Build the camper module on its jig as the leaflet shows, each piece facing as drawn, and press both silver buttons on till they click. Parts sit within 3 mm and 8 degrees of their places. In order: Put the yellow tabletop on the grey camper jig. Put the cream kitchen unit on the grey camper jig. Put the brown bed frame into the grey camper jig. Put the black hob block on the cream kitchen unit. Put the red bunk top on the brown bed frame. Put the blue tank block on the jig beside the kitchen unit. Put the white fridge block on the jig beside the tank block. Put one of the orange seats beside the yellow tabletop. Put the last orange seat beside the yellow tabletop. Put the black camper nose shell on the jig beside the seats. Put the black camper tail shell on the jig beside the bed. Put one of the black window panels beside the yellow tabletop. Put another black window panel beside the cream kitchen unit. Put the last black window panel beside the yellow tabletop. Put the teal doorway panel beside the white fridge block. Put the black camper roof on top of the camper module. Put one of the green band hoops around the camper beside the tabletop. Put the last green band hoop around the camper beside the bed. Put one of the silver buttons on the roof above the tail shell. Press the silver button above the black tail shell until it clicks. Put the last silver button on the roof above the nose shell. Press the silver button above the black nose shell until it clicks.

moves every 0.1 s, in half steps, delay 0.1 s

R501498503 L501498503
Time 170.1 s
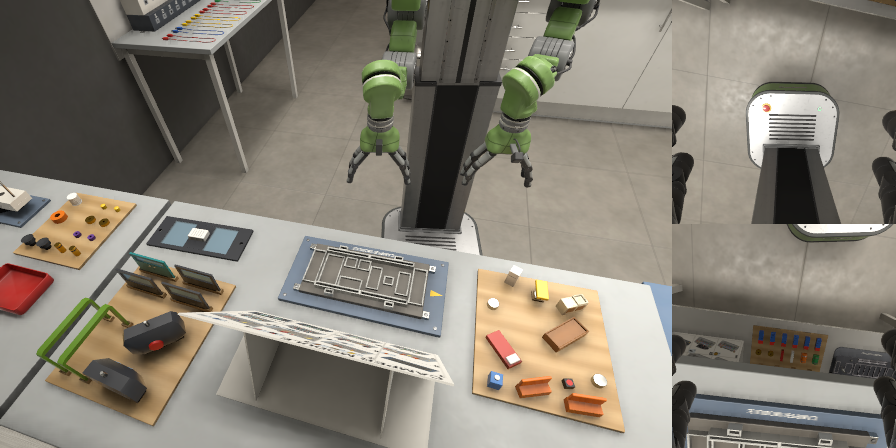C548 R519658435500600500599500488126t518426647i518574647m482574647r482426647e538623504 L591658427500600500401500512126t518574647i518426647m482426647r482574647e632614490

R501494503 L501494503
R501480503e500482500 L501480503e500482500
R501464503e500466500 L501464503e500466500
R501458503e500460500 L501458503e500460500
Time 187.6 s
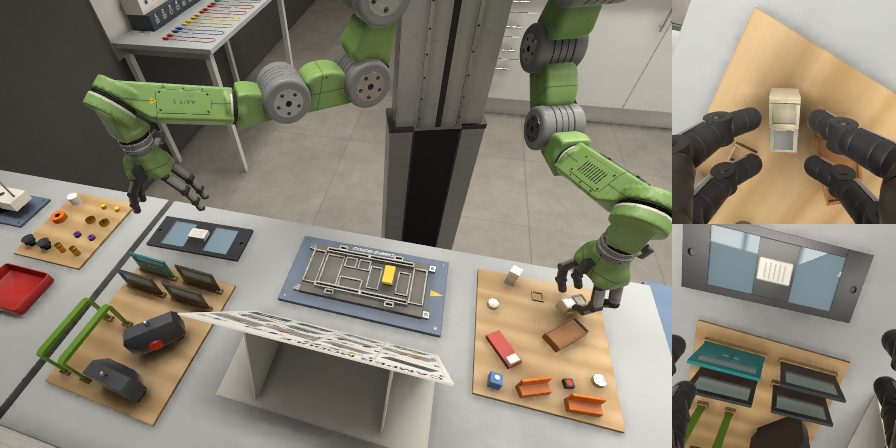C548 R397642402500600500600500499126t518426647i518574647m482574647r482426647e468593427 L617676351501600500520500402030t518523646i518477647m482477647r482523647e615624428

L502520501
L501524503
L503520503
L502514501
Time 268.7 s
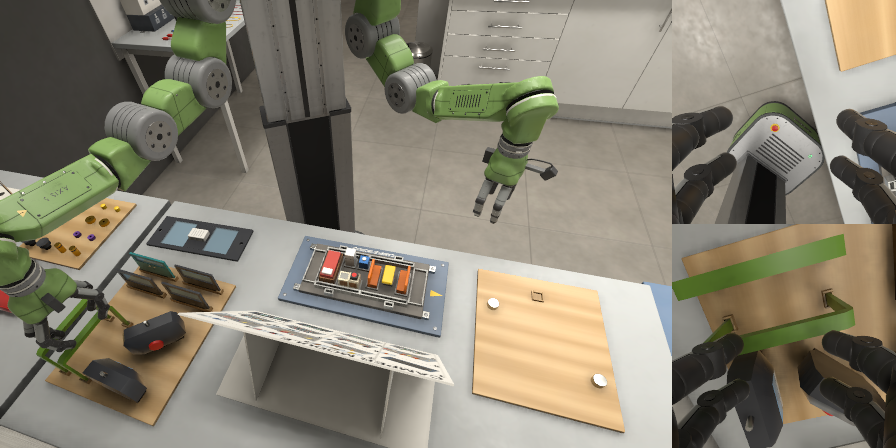C548 R369658330500600501549499587052t518466646i518534647m482534647r482466647e404593398 L586653404499600500445499416069t518543647i518458646m482458647r482542646e541613462

R558522429498482499500 L574490577501474498500
R549528440498484499500 L570488582501472498500e515480517
R530528465 L564488586500472500500e511478520
R510524487496496500500 L558486589500472500500e512484518
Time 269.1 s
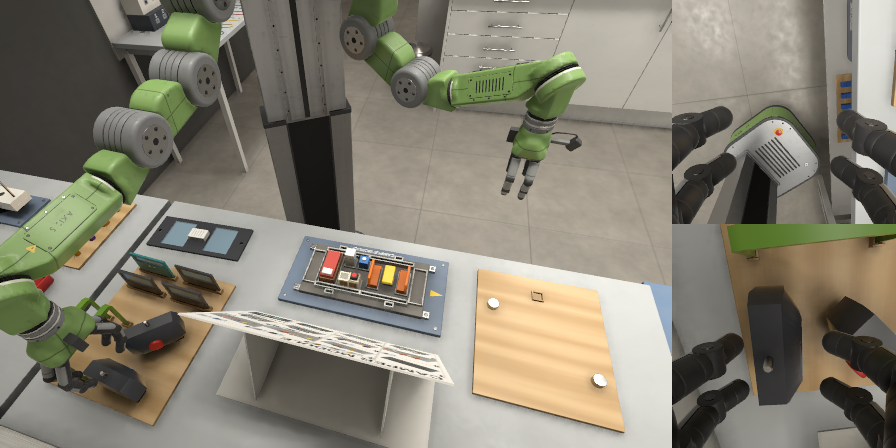C548 R382664316500600501538499593052t518466646i518534647m482534647r482466647e406588387 L602651420500600499463499407069t518543647i518458646m482458647r482542646e544609467

R502514501 L551486595503472499500e509490519
L546486597503472499500
R498498504 L541486600501470498500
L535488602501470498500
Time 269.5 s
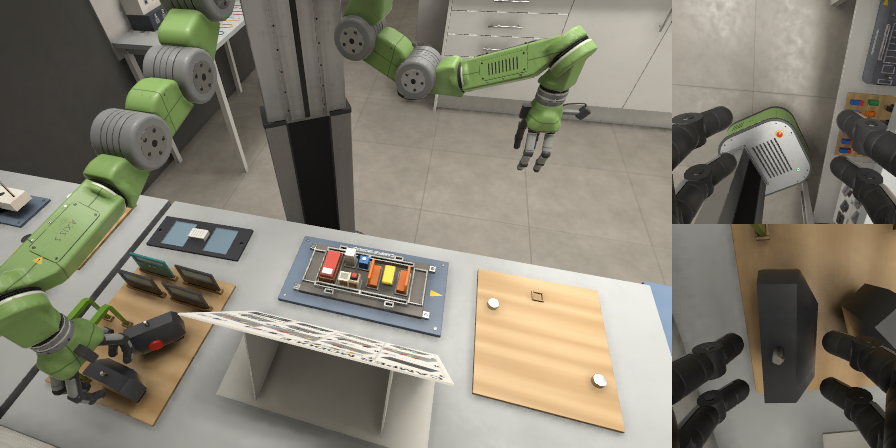C548 R382667315500600500537500593052t518466646i518534647m482534647r482466647e407588387 L614648443500600499487499401069t518543647i518458646m482458647r482542646e545607471

L531486602503470499500
L529486601502470501500
L526488602502470501500
L526488602503472499500
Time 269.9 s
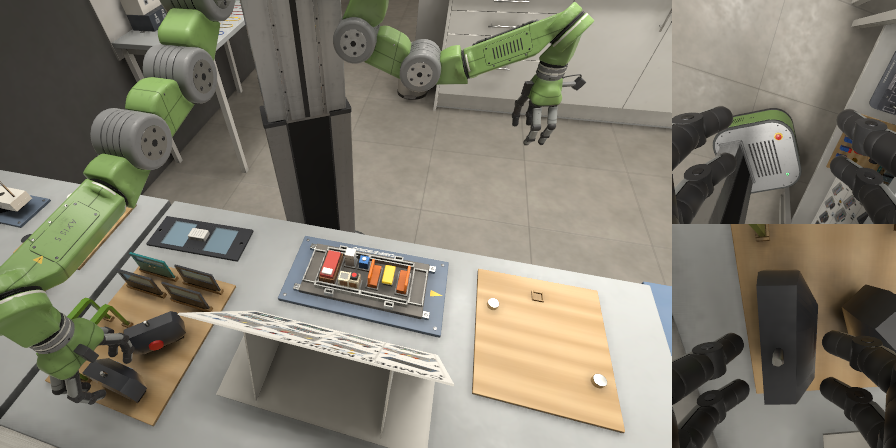C548 R382667315500600500537500593052t518466646i518534647m482534647r482466647e406588387 L620645462500600499507499400069t518543647i518458646m482458647r482542646e548605476

L525488595503474499500
L523488584502476501500
L516490559502484501500
L509494534501490498500
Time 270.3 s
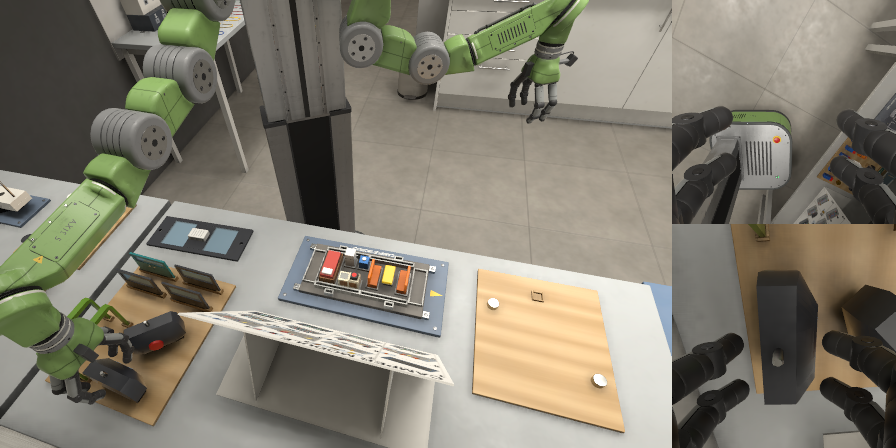C548 R382667315500600500537500593052t518466646i518534647m482534647r482466647e406588387 L625643482499600499525499403069t518543647i518458646m482458647r482542646e552603480

L504498517
hold
hold
hold
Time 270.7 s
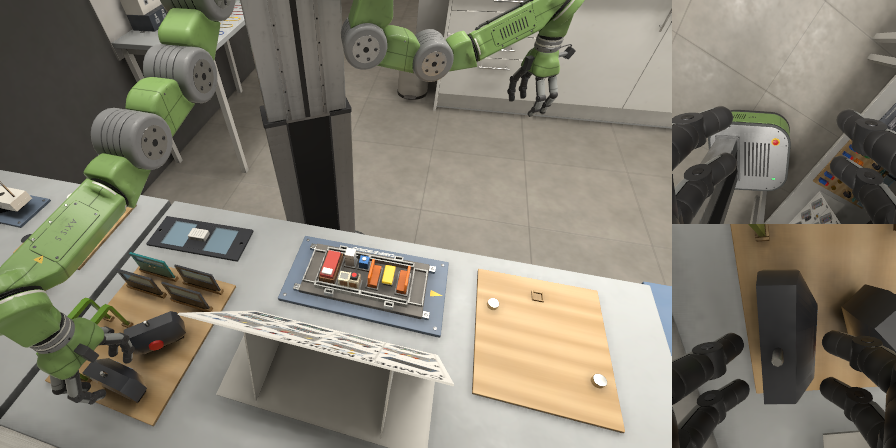C548 R382667315500600500537500593052t518466646i518534647m482534647r482466647e406588387 L626642484500600500528499404069t518543647i518458646m482458647r482542646e552603480

hold
hold
R498498504
hold
hold
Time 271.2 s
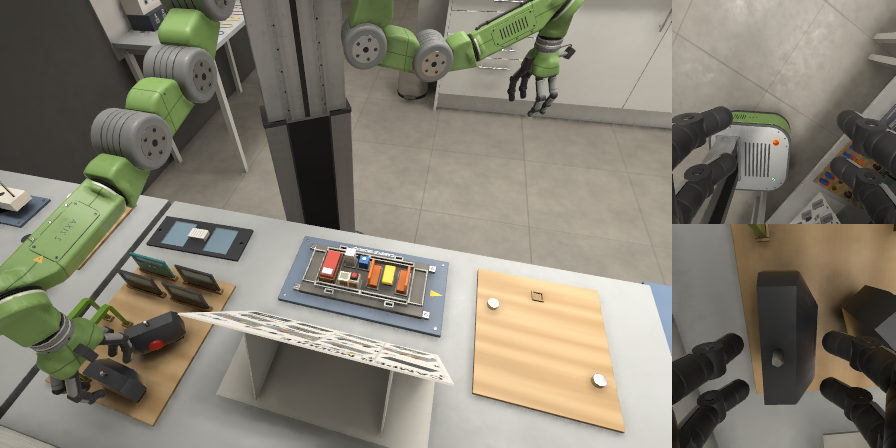C548 R382667315500600500537500593052t518466646i518534647m482534647r482466647e406588387 L626642484500600500528500404069t518543647i518458646m482458647r482542646e552603480

hold
R498500506
R496504509
R497514512
R498520510
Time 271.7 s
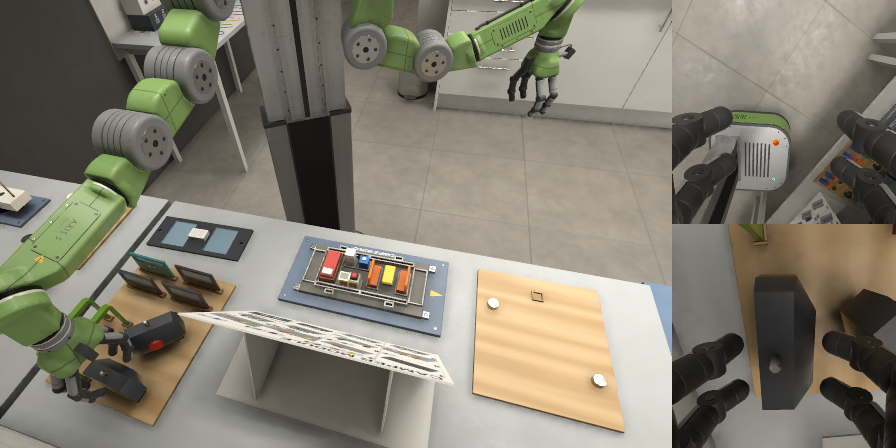C548 R381669316500600500537500593052t518466646i518534647m482534647r482466647e406590388 L626642484500600500528500404069t518543647i518458646m482458647r482542646e552603480

R498522506e500506500 Le498490499
R498522504500502500500t500502500i500498500m500498500r500502500e498506495
R499518502t500503499i500495499m500495499r500505499e499500493
R499512502t500509498i500486497m500486497r500514497
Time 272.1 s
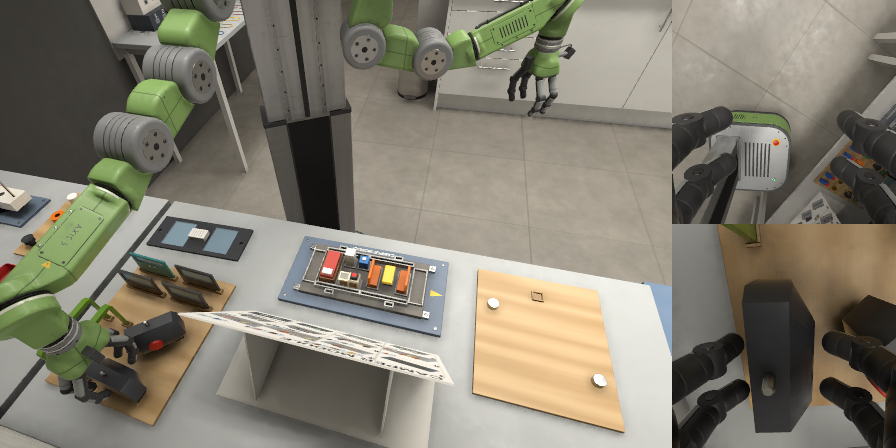C548 R381674317500600500538500593046t518468646i518530646m482530646r482470646e406591387 L626642484501600500528500404069t518543647i518458646m482458647r482542646e552602480

R499502502t500501500i500497500m500497500r500503500
Rt500499501i500503501m500503501r500497501
Ri500505501m500504501r500496501
Rt500501501i500499501m500499501r500499501
